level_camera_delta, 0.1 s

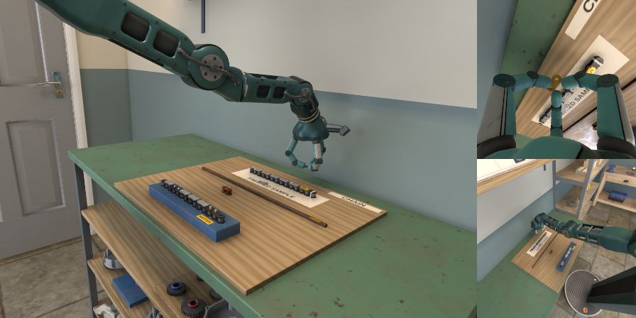R 214 300 896, 5 100 4, -74 6 -67, 19, tips 0 -18 137, 15 9 136, -15 8 136. Base. Camera 368, 1 30 96, 100 -3 0

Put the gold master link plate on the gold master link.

R494499495500499500485t500504498i497496498m502497499 B500500500
